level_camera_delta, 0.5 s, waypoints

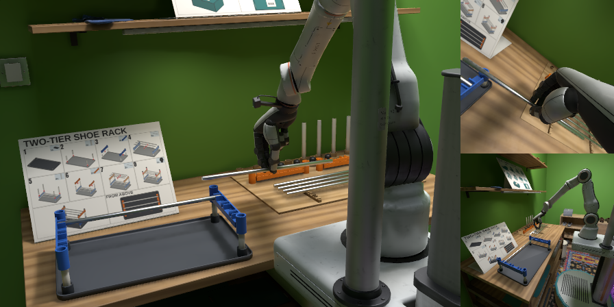R 102 450 1345, 4 99 -11, -41 12 91, 6, tips 22 54 177, 33 81 178, 9 81 177, -15 60 80, -31 59 72. Base. Camera 602, -1 29 96, 100 4 0

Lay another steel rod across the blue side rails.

R329482390507502499494t502525491i499488496m499489495r500500500l501500500 B500500500
